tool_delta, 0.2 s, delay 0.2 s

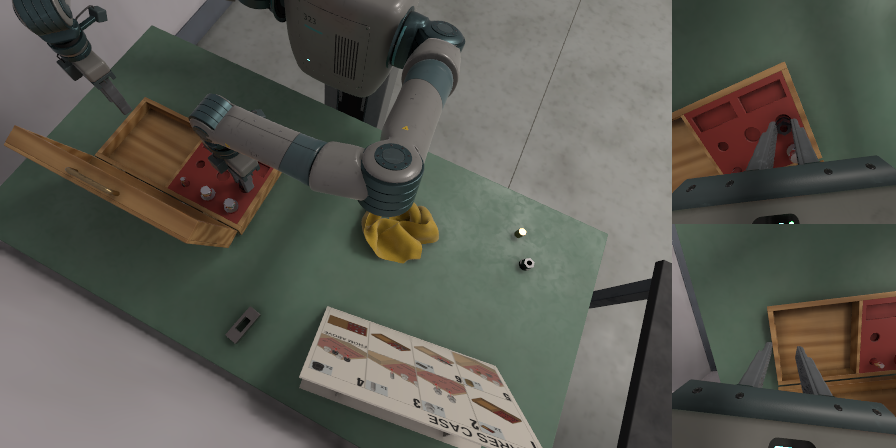R -515 772 590, 0 100 0, 74 0 -67, 44. L -198 828 402, 1 100 0, 75 -1 -67, 27. Base. Camera 900, 4 94 33, 100 -4 0

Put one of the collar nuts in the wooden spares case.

R500500500 L502500509500500500473 B500500500
